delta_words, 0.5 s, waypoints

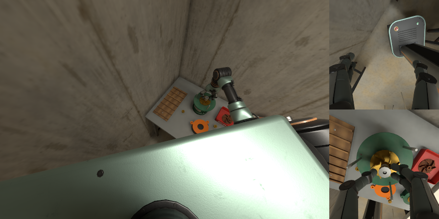R 312 691 434, 0 100 -1, 99 0 -16, 30, tips 0 -24 146, 12 23 146, -12 23 147. L -272 813 -107, 0 100 0, 100 0 -4, 126, tips 0 75 146, 12 -74 147, -12 -74 147. Base. Camera 867, 0 90 44, 100 0 0

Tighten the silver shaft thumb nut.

R right 1 down 1 near 2 ccw 68 open 1t500499500i500501500m500501500 L right 0t500500500i500500500m500500500 B500500500
